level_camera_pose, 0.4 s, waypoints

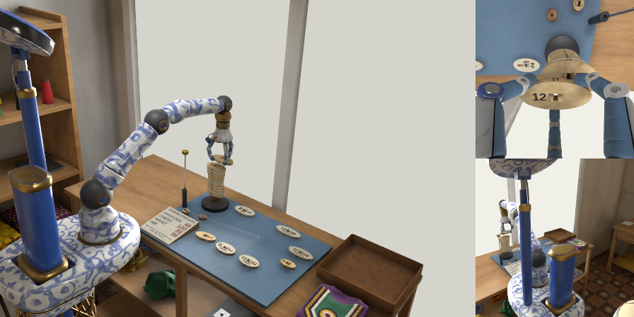R -32 851 1788, 0 100 0, -35 1 94, 63, tips 0 -38 146, 34 20 146, -36 20 146. Base. Camera 1960, 2 43 90, 100 -4 0
R492713697500600500465501594063t500500500i500500500m500500500 B500500500

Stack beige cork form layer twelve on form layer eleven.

R492714698501600501465500594048t500505499i494498499m509494498
